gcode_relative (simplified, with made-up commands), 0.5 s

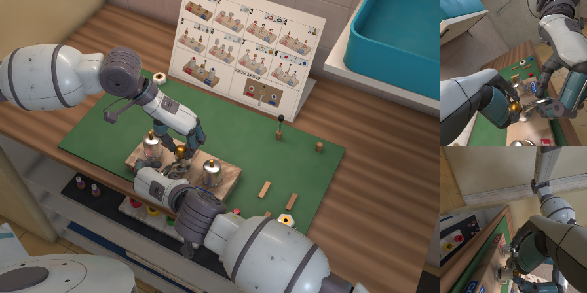R 525 286 108, 56 53 -64, -54 82 20, 22, tips 22 37 153, 30 78 154, 6 80 154. L 602 318 113, 1 -1 -100, -62 79 -2, 18, tips 19 -37 152, 35 -77 155, 9 -74 153. Base. Camera 237 -275 1043, 38 46 -80, 76 -65 -1

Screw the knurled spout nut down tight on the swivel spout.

T1 G91 G1 X0.0 Y0.0 Z0.0 A0.0 B0.0 C0.0 S22.0
T1 M100 (index) 0.4 1.0 0.2
T2 G91 G1 X0.1 Y-0.6 Z0.1 A0.0 B-0.2 C-14.1 S2.7
T2 M100 (thumb) 1.1 -1.1 0.0
T2 M100 (index) 0.0 -1.3 0.6
